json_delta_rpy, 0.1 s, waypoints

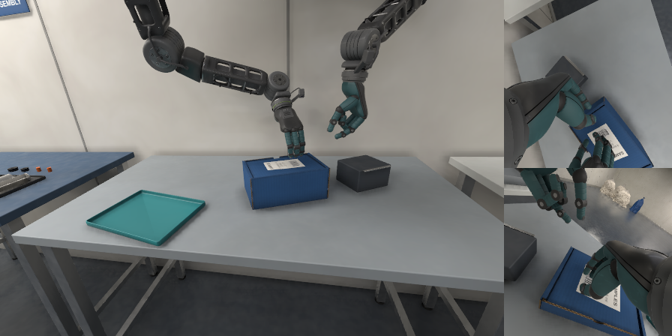R 15 144 131, 2 12 -99, 99 -11 1, 20, tips 16 30 123, 21 65 125, 4 66 125, -12 68 122. L 94 225 201, -8 -68 -73, -8 -73 68, 6, tips 15 -32 124, 16 -62 125, 6 -43 74, -10 -41 66. Base. Camera 672 -141 366, -91 19 -37, 23 97 -6

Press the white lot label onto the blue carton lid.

{"right": {"position": {"x": 1.3, "y": 7.2, "z": -17.6}, "rotation": {"roll": 0.3, "pitch": 0.2, "yaw": 0.1}, "grip": 0.27, "thumb": {"thumb_x": -0.4, "thumb_y": -4.4, "thumb_z": 0.8}, "index": {"index_x": 0.0, "index_y": 2.7, "index_z": 0.5}, "middle": {"middle_x": 0.0, "middle_y": 1.3, "middle_z": 0.7}, "ring": {"ring_x": 0.0, "ring_y": 0.7, "ring_z": 0.0}}, "left": {"position": {"x": 0.2, "y": -0.5, "z": -0.4}, "rotation": {"roll": -0.3, "pitch": 0.0, "yaw": 0.0}, "thumb": {"thumb_x": 0.0, "thumb_y": -0.1, "thumb_z": 0.1}, "index": {"index_x": 0.0, "index_y": 0.0, "index_z": 0.2}, "middle": {"middle_x": 0.0, "middle_y": 0.1, "middle_z": -0.4}, "ring": {"ring_x": -0.2, "ring_y": 0.0, "ring_z": -1.7}}, "base": {"forward": -0.2, "left": 0.0, "turn_left": 0.0}}
